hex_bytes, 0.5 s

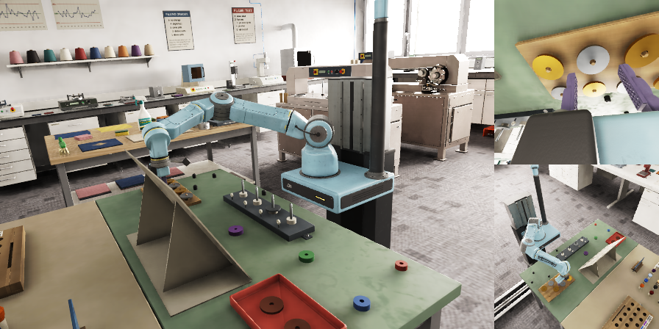R -334 422 1165, 0 100 1, -53 0 85, 56. Base. Camera 481, -2 29 96, 100 8 0

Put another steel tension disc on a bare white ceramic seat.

839800858800800800393800800800
